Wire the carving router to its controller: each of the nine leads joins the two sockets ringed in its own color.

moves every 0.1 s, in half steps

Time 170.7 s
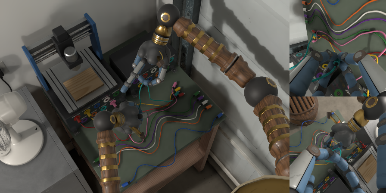C560 R492793433467581451424508564000t500493663i629500671m500509663r383500676e592760400 L486848425542577547511547413008t500514678i514500678m500486678r486500679e471809289

R495482524493496494500t500484499i513500490m500512499r474500484e456446515 L493490499503512523500
R494470536490494493500t500484500m500517501r479500487e443414521 L485486500503520542500
R496476526t500486502m500515503r486500490 L483484501503524551500
R499490507499500498500i508500494r492500493 L481482502502524554500
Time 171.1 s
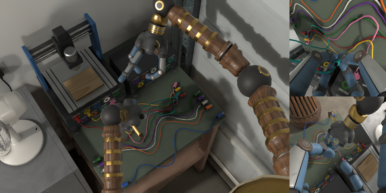C560 R491789439471579446422514562029t500476663i637500665m500524663r359500661e585748403 L482846426524587544482549414008t500514678i514500678m500486678r486500679e469807291

L483480501502524554500
Ri505500496 L482482499504526553500i472499481r531501478
Ri505500495 L482486499504526553500
L482490499504524553500i471500479m500531478r531500478
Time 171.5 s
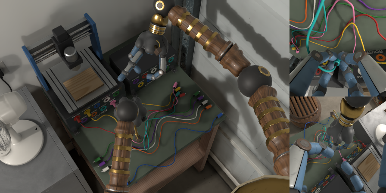C560 R491789439471579446423514562032t500474663i643500661m500526663r354500657e585748403 L477843426496589545448536423008t500514678i514500678m500486678r486500679e468805293

Ri503500497 L482498499504524553500
Ri503500497 L479506498504524553500
Ri503500497 L479514498504524553500
L479520496504524553500e492508486
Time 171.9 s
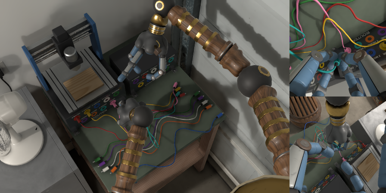C560 R491789439471579446423514562032t500474663i640500663m500526663r354500657e585748403 L471845427470581550425512436008t500514678i514500678m500486678r486500679e468806292

Ri503500497 L476526495504524553500
Ri503500497 L474530496506524552500
Ri503500497 L476530495506526552500
Ri503500497 L476532495506526552500
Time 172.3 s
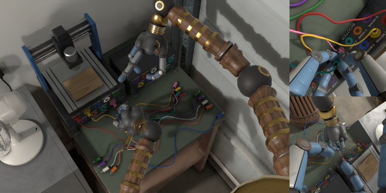C560 R491789439471579446423514562032t500474663i638500665m500526663r354500657e585748403 L465851427452563560415481452008t500514678i514500678m500486678r486500679e466810286

L472532497506524552500
Ri505500496 L469534498506524552500
Ri506500495 L466534502505522550500
L460534504504522549500
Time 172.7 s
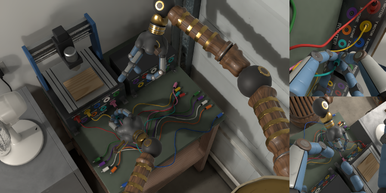C560 R491789439471579446423514562032t500474663i640500663m500526663r354500657e585748403 L458857429443540572421450465008t500514678i514500678m500486678r486500679e465813280

Ri505500496 L458536508503522547500
Ri505500496 L459534507503522542500
Ri505500496 L473520503503514527500
Ri503500497
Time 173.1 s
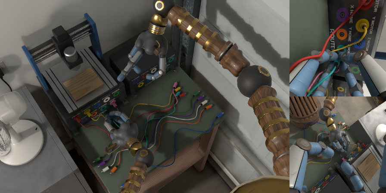C560 R491789439471579446423514562032t500474663i644500659m500526663r354500657e585748403 L451863431444524579433431474008t500514678i514500678m500486678r486500679e462813279

hold
hold
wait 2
R500496496
hold
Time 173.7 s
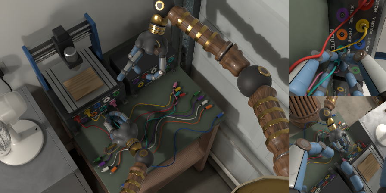C560 R491789439471579446423514562032t500474663i646500658m500526663r354500657e585748403 L451863430444524579432431473008t500514678i514500678m500486678r486500679e462813279

hold
hold
L490496511500498500500
L480496524500496500500
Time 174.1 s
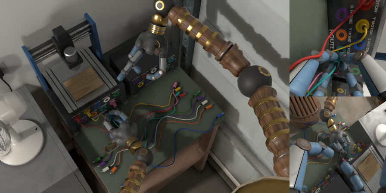C560 R491788439471579446423514562032t500474663i646500658m500526663r354500657e585748403 L450863432443524579433431473008t500514678i514500678m500486678r486500679e463812280

R500498496 L475496528500496500500
L479496527500496500500
L481496521
L485494515500498500500
